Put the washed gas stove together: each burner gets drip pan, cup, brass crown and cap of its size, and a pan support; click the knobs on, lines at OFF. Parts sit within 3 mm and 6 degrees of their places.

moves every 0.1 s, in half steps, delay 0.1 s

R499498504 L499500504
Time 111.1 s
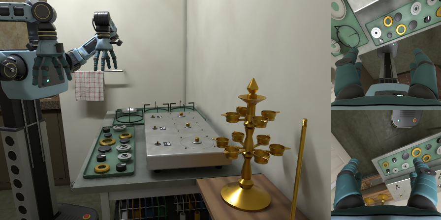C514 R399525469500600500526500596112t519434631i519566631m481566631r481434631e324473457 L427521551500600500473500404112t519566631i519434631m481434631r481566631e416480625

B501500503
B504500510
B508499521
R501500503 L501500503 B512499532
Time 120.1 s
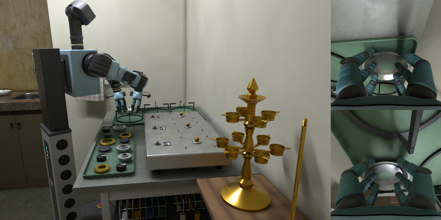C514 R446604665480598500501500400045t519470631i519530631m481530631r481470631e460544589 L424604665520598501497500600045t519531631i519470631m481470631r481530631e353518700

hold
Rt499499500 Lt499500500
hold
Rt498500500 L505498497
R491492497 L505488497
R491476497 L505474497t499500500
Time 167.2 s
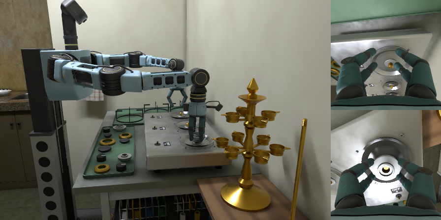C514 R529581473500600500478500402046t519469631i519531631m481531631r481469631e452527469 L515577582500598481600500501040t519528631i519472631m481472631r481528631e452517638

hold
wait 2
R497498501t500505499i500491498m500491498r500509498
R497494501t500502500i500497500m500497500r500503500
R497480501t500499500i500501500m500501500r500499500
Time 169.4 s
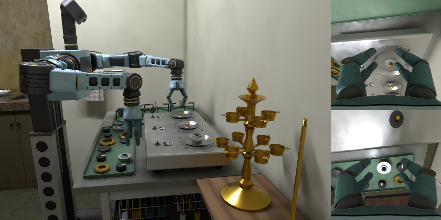C514 R465585474501600499502499400062t519461631i519539631m481539631r481461631e401519433 L515577582500598480600500501040t519528631i519472631m481472631r481528631e452518637

R461552502
R480538502
R491524501
R495512503
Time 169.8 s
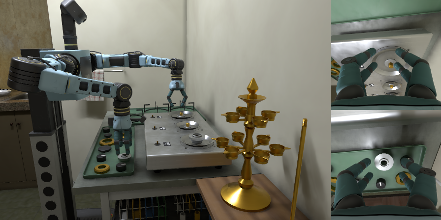C514 R457594474500600499504499400062t519461631i519539631m481539631r481461631e396517433 L515577582500598481600500501040t519528631i519472631m481472631r481528631e452518637

hold
hold
hold
R500512506502502501500t500505500i500495500m500495500r500505500
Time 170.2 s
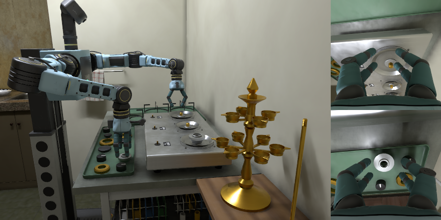C514 R457596474500600499504499400062t519461631i519539631m481539631r481461631e397517433 L515577582500598481600500501040t519528631i519472631m481472631r481528631e452518637

R501526509t500504500
R499534510t500504500
R498534506t500503500i500495500m500495500r500505500
R496526505t500501500i500499500m500499500r500501500
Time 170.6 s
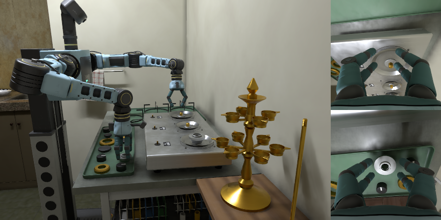C514 R457599475500600500503500400054t519465631i519535631m481535631r481465631e398518433 L515577582500598481600500501040t519528631i519472631m481472631r481528631e452518637

R497518501
R499510502
hold
hold
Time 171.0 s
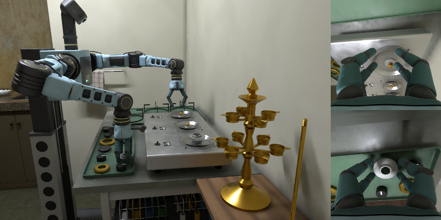C514 R457603475500600500503500400052t519466631i519534631m481534631r481466631e399520433 L515577582500598481600500501040t519528631i519472631m481472631r481528631e452518637

hold
hold
R497498501500502500500t500512500i500488500m500488500r500512500
R497498501500504500500
Rt500512500i500488500m500488500r500512500
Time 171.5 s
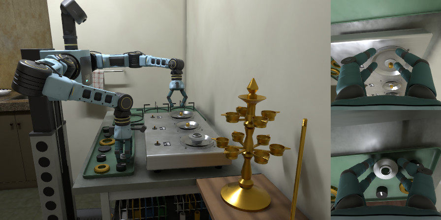C514 R457603475500600500503500400041t519472631i519529631m481529631r481471631e399520433 L515577582500598481600500501040t519528631i519472631m481472631r481528631e452518637

Rt500500499i500498499m500497499r500502499
Rt500503498i500493497m500492497r500507497
R497498501t500507498i500487496m500487496r500512496
R497490503t500506499i500490498m500490497r500510498
R497478503t499504499i500494498m500493498r500507498
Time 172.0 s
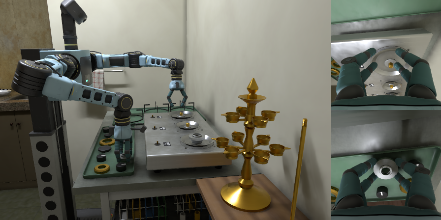C514 R457603475500600500502500400036t519474630i519526631m481526631r481474631e399520433 L515577582500598481600500501040t519528631i519472631m481472631r481528631e452518637

R501454504
R508430507
R527404520t500504499i500493499
R549390535
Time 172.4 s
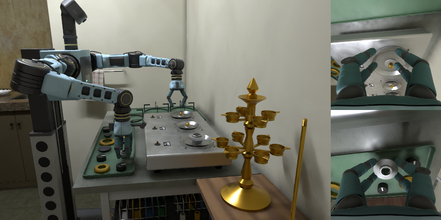C514 R458597475500600500501500400037t518474630i519526630m481526631r481474631e398518433 L515577582500598481600500501040t519528631i519472631m481472631r481528631e452518637

R577396553t500505499i500491499m500490498r500509498
R597414568t500506499i500489498m500489498r500511498e616538526
R615440580t500507498i500489497m500488497r500511497e641542545
R623460585e645540559
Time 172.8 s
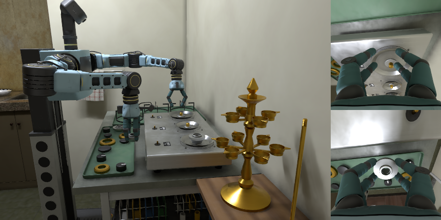C514 R468582482500600501502501400036t519474630i519526631m481526631r481474631e407522434 L515577582500598481600500501040t519528631i519472631m481472631r481528631e452518637

R628474589m500489497
R630484592499498497500
R630488592
R630488592
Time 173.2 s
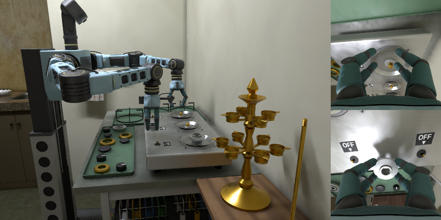C514 R487577495499600500502500400036t519474630i519526631m481526631r481474631e430528445 L515577582500598481600500501040t519528631i519472631m481472631r481528631e452517637

R630490592
R628490591
R614492582
R596494568
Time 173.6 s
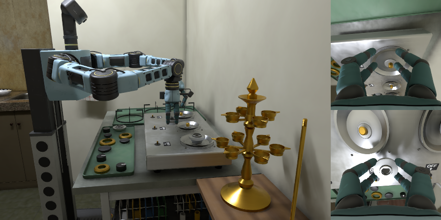C514 R508575509499600500502500400036t519474630i519526631m481526631r481474631e448529463 L515577582500598481600500501040t519528631i519472631m481472631r481528631e452517638

R572498551
R553502537499498496500
R532508523
R517508512
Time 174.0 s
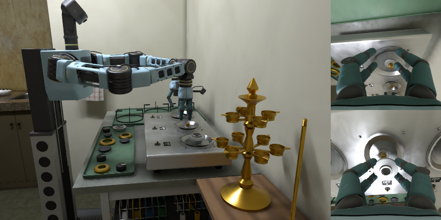C514 R521574519499600500503500400036t519474630i519526631m481526631r481474631e456527479 L515577582500598480600500501040t519528631i519472631m481472631r481528631e452517638

R507508504501500498500
hold
hold
hold
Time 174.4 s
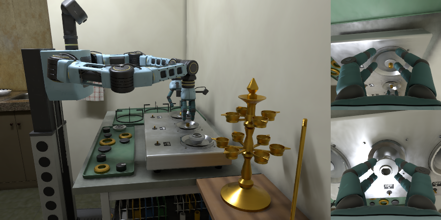C514 R524576520500600500503500400036t519474630i519526631m481526631r481474631e457527482 L515577582500598480600500501040t519528631i519472631m481472631r481528631e452517638

hold
hold
hold
R496498499
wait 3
R496502499
R495508496
R495520496
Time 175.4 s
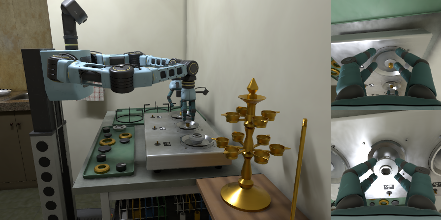C514 R524576520500600500503500400036t519474630i519526631m481526631r481474631e457527482 L515577582500598480600500501040t519528631i519472631m481472631r481528631e452517638

R495532496498500499500
R496530499
R496524499
R497514501
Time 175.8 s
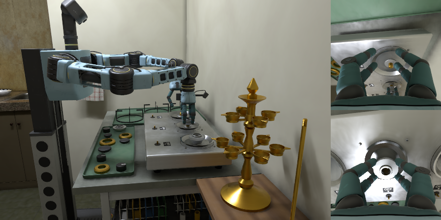C514 R524580519500600500503500400036t519474630i519526631m481526631r481474631e457529481 L515577582500598480600500501040t519528631i519472631m481472631r481528631e452517638

hold
hold
hold
Rt500505499i500492498m500491498r500508498
R496494499t500502500i500497500m500497500r500503500
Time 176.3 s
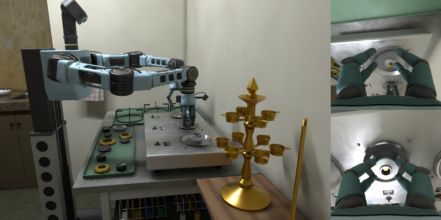C514 R524582519500600500503500400036t519474630i519526631m481526631r481474630e457529482 L515577582500598480600500501040t519528631i519472631m481472631r481528631e452517638

R496480499t500499500i500501500m500501500r500499500
R493466502t500497500i500503500m500503500r500497500
R474454508t500495500i500505500m500505500r500495500
R446452516500498500500t500487501i500513500m500514500r500487500
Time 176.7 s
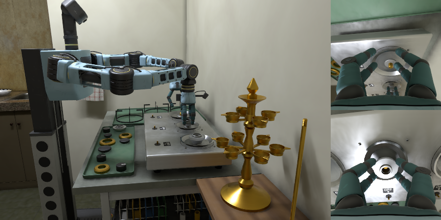C514 R524579519500600500503500400041t519472630i519528631m481528631r481471631e457529481 L515577582500598480600500501040t519528631i519472631m481472631r481528631e452517638

R405466527t500489501i500511500m500512500r500489500
R370484537500496500500m500508500
R344504543499494502500r500497500
R333516546501494503500
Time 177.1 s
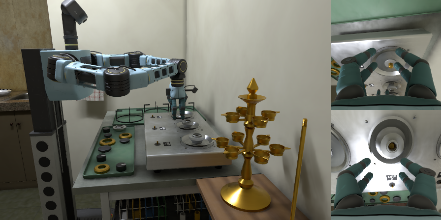C514 R510574524501600499504499400063t519460631i519539631m481540631r481461631e454529473 L515577582500598480600500501040t519528631i519472631m481472631r481528631e452517638

R330524549501494503500
R330528549501494503500
R330528549501492504500
R328530548501492504500
